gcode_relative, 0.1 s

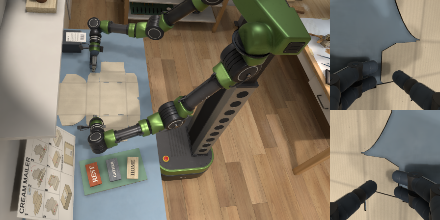R 644 -209 46, 12 47 -88, 6 -88 -46, 20, tips 0 -19 146, 12 18 147, -12 19 147. L 645 166 33, 12 -47 -87, -7 -88 47, 19, tips 0 18 145, 12 -18 147, -12 -18 147. Base. Camera 587 846 1313, -21 -50 -84, -98 14 17

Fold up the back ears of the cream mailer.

T1 G91 G1 X1.4 Y-0.4 Z-0.1 A0.0 B0.0 C0.0 S20.4
T2 G91 G1 X0.4 Y-0.1 Z-0.2 A0.0 B0.0 C0.0 S20.0
